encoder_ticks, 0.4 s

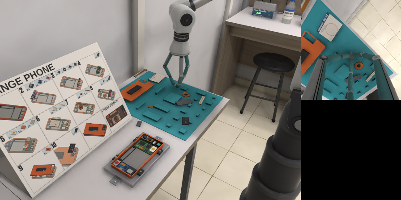R joints 85 51 -113 95 -97 63 36, 483 -233 32, 0 0 -100, -98 -18 0, 15, tips 0 -13 199, 12 6 199, -13 7 199. Torso joints 436. Base. Camera 50 680 626, 43 -70 -56, -84 -54 3
3016,2626,763,3130,947,2767,2458,15,0,-13,199,12,6,199,-13,7,199,436,0,0,2048

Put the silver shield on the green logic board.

3029,2630,760,3137,955,2775,2458,0,0,-9,197,5,3,196,-5,3,197,436,0,0,2048
